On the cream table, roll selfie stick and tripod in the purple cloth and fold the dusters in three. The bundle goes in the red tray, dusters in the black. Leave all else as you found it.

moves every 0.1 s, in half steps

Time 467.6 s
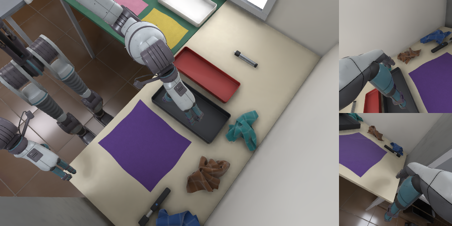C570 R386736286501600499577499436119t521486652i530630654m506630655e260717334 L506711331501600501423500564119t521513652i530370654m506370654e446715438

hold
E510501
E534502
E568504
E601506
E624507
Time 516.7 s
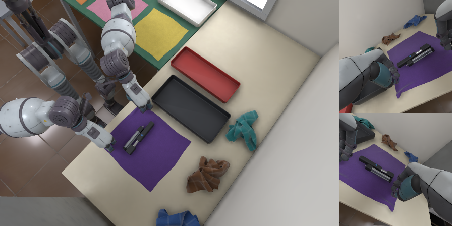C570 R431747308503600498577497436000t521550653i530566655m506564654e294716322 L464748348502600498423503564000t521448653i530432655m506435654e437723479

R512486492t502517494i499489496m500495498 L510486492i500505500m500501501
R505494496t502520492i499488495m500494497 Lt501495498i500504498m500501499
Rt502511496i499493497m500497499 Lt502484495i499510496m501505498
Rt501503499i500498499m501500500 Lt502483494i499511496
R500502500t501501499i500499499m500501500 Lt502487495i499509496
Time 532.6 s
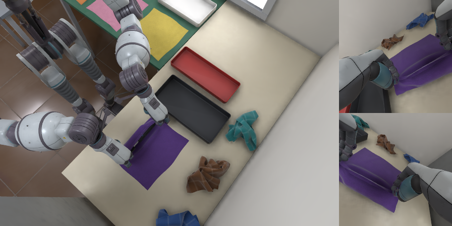C570 R449748293500600500577500436000t521557650i531567654m506566652e314718315 L482749334500600500423500564000t521447651i529431654m506433652e446724462

R510508492 L509508495
R508508493 L510508492
R508510493 L510510492
R508510493 L510510492
R508510493 L508508493
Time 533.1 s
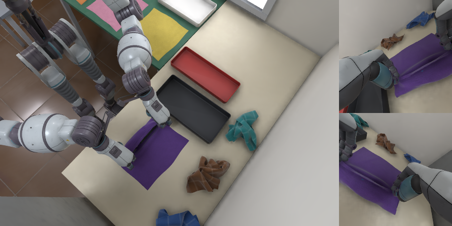C570 R451750291500600500577500436000t521557650i531567654m506566652e316719314 L484751332500600500423500564000t521447651i529431654m506433652e447723460

R508508493e506498494 L509508495
R506506494e506498492 L507508495
R504504494 L505506496
R503504497
hold
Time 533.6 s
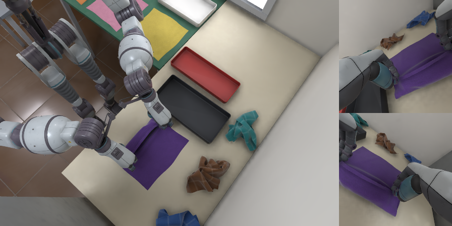C570 R452752290500600500577500436000t521557650i531567654m506566652e317719313 L486753331500600500423500564000t521447651i529431654m506433652e447724459

hold
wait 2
R502506499 L503506497
R505510496 L507510495
R506512494 L508512493
R506510494 L509512495t503482493i500515494
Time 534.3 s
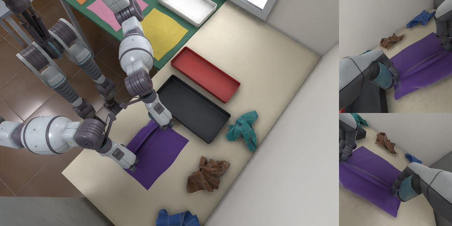C570 R453753290500600500577500436000t521557650i530567654m506566652e318719313 L486754330500600500423500564000t521446650i529432654m506433653e448724459

R504508494t502510496i499490496m500498499 L507510495t502489496i500511496m500503499
R504506494t501498501i499498499m500502501 L505508496t501501500i500502499m500499500
R504502494t501487503i499505501m500507502 Lt500511503i500496501m500496501
R505500496t501488503i499504501m500505502 L505504496
R506496498t501488502i500506501m500506501 L505498496t500512502i500493501m500494501e510494499
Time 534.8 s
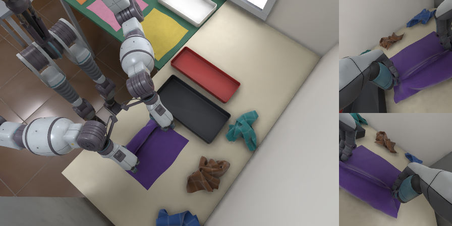C570 R454754289500600500577500436003t521547652i530570654m506571654e319719313 L488755329500600500423500564004t521453653i529429654m506429654e448724458

R506498498t500496501i500502500m500501500 L505498496t500504501i500498500m500498501e510494499
R503500497t500495500i500504500m500504500 L504500499t500505500i500496500m500496500
R503502497t500499500i500501500m500501500 L503502497t500501500i500499500m500499500
R503500497t500496500i500504500m500504500 L503498497t500504500i500496500m500496500
R505498496t500499500i500501500m500501500 L503498497t500501500i500499500m500499500
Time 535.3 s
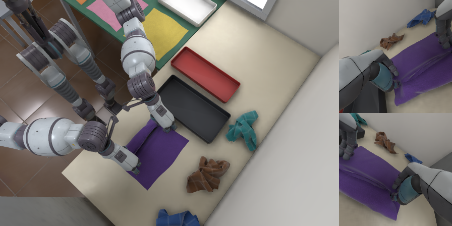C570 R455754288500600500577500436014t521541653i530575655m506575654e320719313 L489755328500600500423500564015t521460653i530424655m506424654e449723457

R505496496t500496500i500505500m500504500 L505498496t500504500i500496500m500496500
R505494496t500495500i500505500m500505500 L505494496t500504500i500496500m500496500
L503494497
hold
hold
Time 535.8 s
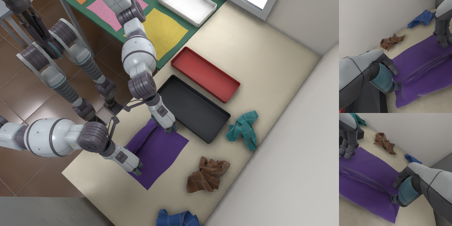C570 R456753287500600500577500436026t521535653i530581655m506581654e321719312 L490754328500600500423500564025t521465653i530419655m506419655e450723456

R500500500
hold
R502498499i500501500 L502498499i500499500m500499500
R502496499 L501496497
R503490497t501499500i500501500m500501500 L503490497t500501500m500499500
R505486496 L505486496
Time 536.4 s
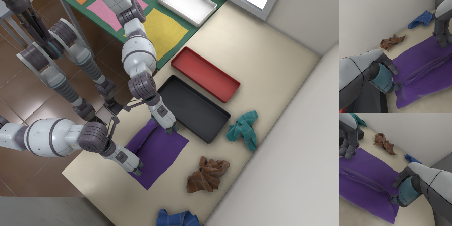C570 R456752287500600500577500436027t521535653i530582655m506582654e322718312 L490753327500600500423500564027t521465653i530418655m506418655e450723456

R506482494t500498500i500501500m500502500 L507482495t500502500i500499500m500499500
R507480495 L506480494
R508480493t500498500i500502500m500502500 L506480494t500502500i500498500m500498500
R510482492 L508482493
R510484492t500498500i500502500m500502500 L512484492t501502500i500498500m500498500
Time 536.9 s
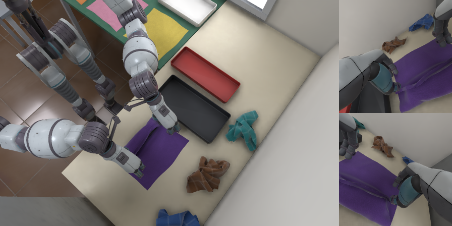C570 R458747285500600500577500436032t521532653i530584655m506584654e324718310 L492748326500600500423500564031t521468653i530416655m506416655e452722453

R512484492 L514484491
R513484489t500498500i500502500m500502500 L514484491t500502500i500498500m500498500
R513484489 L513486489
R511486490t500497500i500502500m500502500 L513486489t500503500i500497500m500497500
R511486490i500502500 L513484489t500502500i500498500m500498500
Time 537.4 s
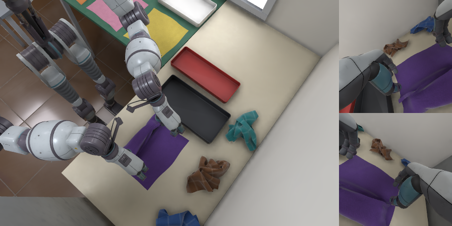C570 R461743283500600500577500436037t521529653i530587655m506587654e328717308 L495744323500600500423500564037t521471653i530413655m505413655e455721450

R511486490i500502500m500502500 L510486492t500502500i500498500m500498500
R510488492 L508488493
R507492495 L505492496
L503496497
hold
hold
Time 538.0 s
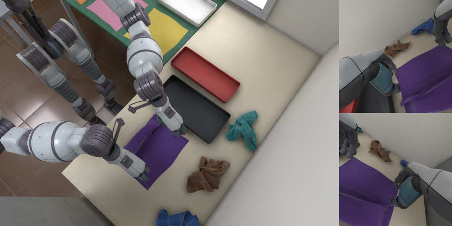C570 R463741281500600500577500436040t521528653i530588655m506588654e331717307 L497742322500600500423500564040t521472653i530412655m505412655e456720448

hold
R504506492 L506506494
R512512485t500499500i500501500m500501500 L512512485t500501500i500499500m500499500
R519518474 L521518476
R523522469t500498500i500501500 L525522468t500501500
R526524465 L528524465t500501500
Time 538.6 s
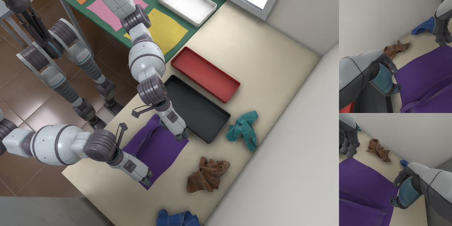C570 R466744277500600500577500436041t521527653i530589655m506589655e334716306 L500745318500600500423500564041t521472653i530411655m505411655e457720444

R525526468 L528524465
R520524474 L524524472
R516522479 L516522479
R509520488t501500500 L509522490
R501520497 L503520497e503500503
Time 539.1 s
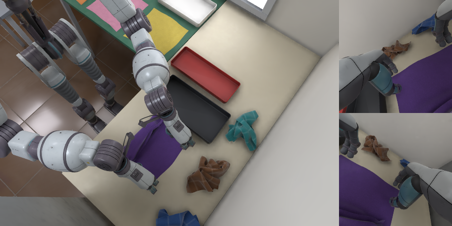C570 R471750271500600500577500437042t521526653i530589655m506589655e338716305 L505751311500600500423500564042t521473653i530411655m505411655e458719438

R498522501 L501520502
R498522501 L501520502
R500518500e496500499 L500520500
R500518500e496498499 L500518500
R499516498 L500516500
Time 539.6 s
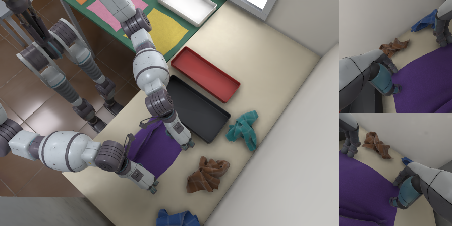C570 R471755271500600500577500437042t521527653i530589655m506589655e337716306 L505756311500600500423500564042t521473653i530411655m505411655e457719439

R500512500 L500510500
L498508501
R498508501i500501500
hold
Rm500501500 Lt501502500
Lm501499500
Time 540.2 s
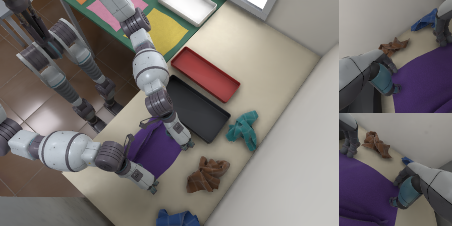C570 R471756271501600500577499437043t522527653i530589654m506589654e337716306 L505757311501600500423501564041t521472653i530411655m505411655e457719439

Lt501499500i500502500m500501500
Rt500506499i500496499m500498499 Lt501494499i500504499m500502499
R498508501t501514498i500491499m500495499 L498506501t501487498i500509498m500505499
Rt502523495i500486497m500492498 Lt502479495i500513497m500507498
R498506501t502523494i500486497m501492498 L501504502t502477494i500513497m500507498
Rt501516495i500489497m501493498 L501502502t502484496i500510498m500506499
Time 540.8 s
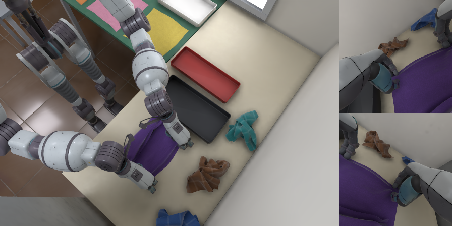C570 R471756271501600500577500437017t523543650i530578652m506583653e336717307 L505758312500600500423500564017t522457650i530422652m506417652e457720440

R497502503t500509498i500493499m500495500 L499500503t501491498i500507499m500505500
Rt500504500m500496501 L496500501m500504500
R496500501t500504500i500496500m500496501 L496500501t498518506i500491504m500497503
R496502501t500501500m500496500 L496500501m500497503
Rt500500501i500497500m500497500 Lt498513505i500494503m500499502
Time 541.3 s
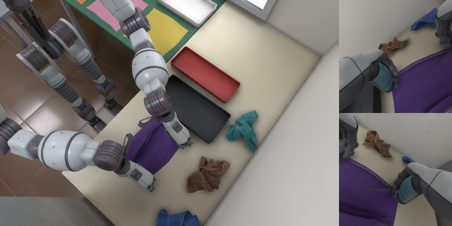C570 R470756272500600500577500437000t523554648i530571652m506574652e336717307 L504757312501600500423501564016t522459652i530424654m506421654e456720440

R497502503t499497502i500499501m500499501 L497504503i500498501
Lt500498500i500501500m500503500
R497504503m500499501 L497506503t500495499i500503499m500501499
Rt500502500i500498500m500498500 L497506503t501488497i500507498m500503499
R497504503t500501500 Lt502480494i500512496m500505498
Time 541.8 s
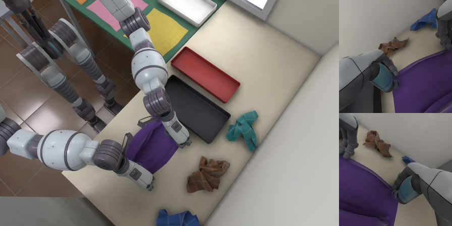C570 R469756272501600500577500436000t522552650i530569652m506572653e335717307 L504757313500600500423500564012t522457652i530426654m506423654e456720441

Rt501508498i500494498m500496499 L499504503t502477492i500513495m500507497
Rt501510497i500493498m500496499 Li500510497
R496504501t501514495i499490497m500495499 L497504503m500504499
R497504503t502515494i499488496m500496499 Li499509497
R497506503t502515494m500496498 L496504501t502489496i499510496m500502500
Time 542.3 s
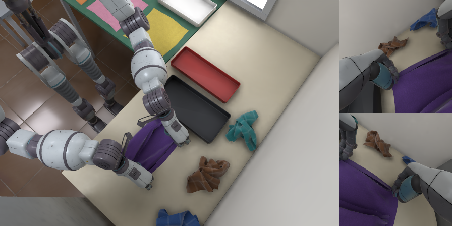C570 R469756273501600500577500436000t522556649i529568653m506567652e334717307 L503757313500600500423501564000t522444648i530432652m506431651e456720441

Ri500488496m500496499 Li499511496m500502500
R498506501 Lm500502500
Rt503513495m500497499 Lt503488496i500512496m500503500
Ri499487495m500497499 Lt503488495
Rt503514495 Lt503487495i500513496
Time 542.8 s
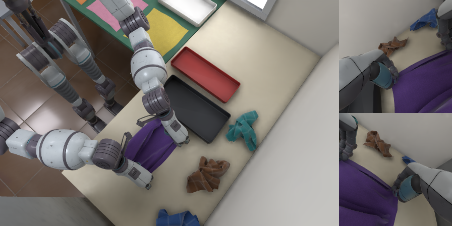C570 R468756273501600500577499436000t521557649i530568653m506565652e334717307 L503757313501600500423501564000t521443649i530432653m506432652e456720441

Rm500497499 Li499513495m501503499
Ri500486494 Lt503486495
R500506500t504515494m500496498 Li499513495m500503499
hold
Lt503485494i499514495m500504499
hold
Rm501497499 L500506500i499515494
R500504500 L501504502t503484493m500504498
L501502502
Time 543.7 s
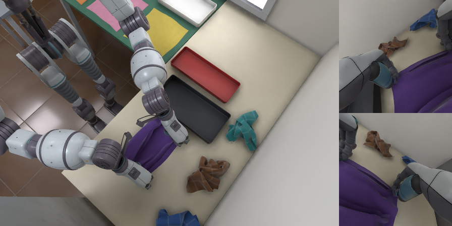C570 R468756273501600500577500436000t521557650i531568654m506563652e334717307 L503757313500600500423501564000t521444650i529432654m506434653e456720442

R501500502 L501500502
R501496502 L500496500
R500494500 L500494500
R500492500 L500492500
R500492500 L498492501
